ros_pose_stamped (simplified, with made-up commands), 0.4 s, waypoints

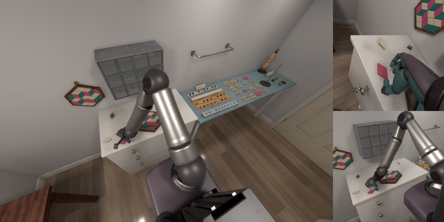R 459 257 25, -1 0 -100, 83 56 -1, 28, tips 16 17 106, 16 76 108, 6 43 74, -9 40 66, -21 39 59. Base. Camera 12 124 796, 57 -26 -78, -42 -91 0
pose: {position: {x: 0.4589, y: 0.2567, z: 0.0249}, orientation: {x: -0.467, y: -0.884, z: 0.003, w: 0.002}}
gripper: {position: 0.0277}
thumb: {thumb_x: 0.0164, thumb_y: 0.0173, thumb_z: 0.1064}
index: {index_x: 0.0160, index_y: 0.0764, index_z: 0.1079}
middle: {middle_x: 0.0062, middle_y: 0.0435, middle_z: 0.0742}
ring: {ring_x: -0.0094, ring_y: 0.0401, ring_z: 0.0657}
little: {little_x: -0.0212, little_y: 0.0394, little_z: 0.0595}
base: {forward: 0.0000, left: 0.0000, turn_left: 0.000}

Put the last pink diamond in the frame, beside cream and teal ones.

pose: {position: {x: 0.4537, y: 0.2688, z: 0.0195}, orientation: {x: -0.464, y: -0.886, z: -0.001, w: 0.002}}
thumb: {thumb_x: 0.0163, thumb_y: 0.0171, thumb_z: 0.1063}
index: {index_x: 0.0159, index_y: 0.0764, index_z: 0.1079}
middle: {middle_x: 0.0062, middle_y: 0.0435, middle_z: 0.0736}
little: {little_x: -0.0206, little_y: 0.0395, little_z: 0.0589}
base: {forward: 0.0000, left: 0.0001, turn_left: 0.000}
